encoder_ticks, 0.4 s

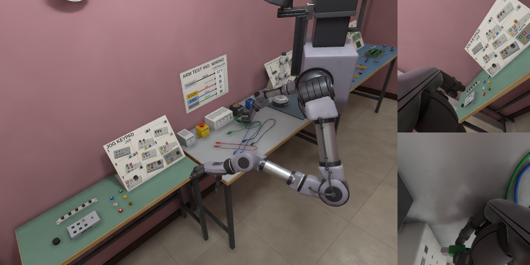R joints -8 38 73 100 -42 124, 447 -453 48, 95 32 -4, -15 33 -93, 0, tips 15 36 124, 21 57 125, 5 45 63, -12 43 56, -28 41 51. L joints -22 32 128 0 -45 10, 442 383 263, 43 27 -86, -89 26 -36, 96, tips 15 12 123, 26 -105 124, 5 -106 125, -16 -106 122, -40 -102 103. Torso joints 577. Base. Camera 161 1093 1067, 30 -76 -58, -95 -28 -12
1954,2479,2876,3185,1570,3465,0,15,36,124,21,57,125,5,45,63,-12,43,56,-28,41,51,1796,2414,3505,2049,1537,2165,96,15,12,123,26,-105,124,5,-106,125,-16,-106,122,-40,-102,103,577,0,0,2048

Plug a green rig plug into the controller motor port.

2039,2466,2769,3186,1509,3420,0,19,50,119,20,43,119,5,45,63,-12,43,56,-28,41,51,1796,2415,3505,2050,1538,2166,96,15,12,123,26,-105,124,5,-106,125,-16,-106,122,-40,-102,103,577,0,0,2048
